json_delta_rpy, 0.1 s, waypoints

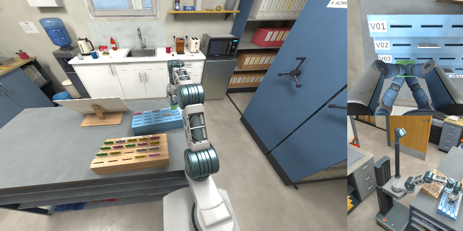R 696 91 173, 0 0 -100, 60 80 0, 3, tips 0 -11 157, 11 0 157, 0 11 156, -11 0 157. Base. Camera 22 155 704, 71 -6 -70, -9 -100 0

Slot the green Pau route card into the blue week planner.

{"arm": {"position": {"x": 10.7, "y": -9.1, "z": -25.7}, "rotation": {"roll": 0.0, "pitch": -0.5, "yaw": -0.6}, "grip": 0.00, "thumb": {"thumb_x": 0.0, "thumb_y": 8.9, "thumb_z": -5.0}, "index": {"index_x": -14.0, "index_y": -1.0, "index_z": -8.0}, "middle": {"middle_x": 0.0, "middle_y": -13.1, "middle_z": -7.3}, "ring": {"ring_x": 13.0, "ring_y": -1.0, "ring_z": -7.0}}}
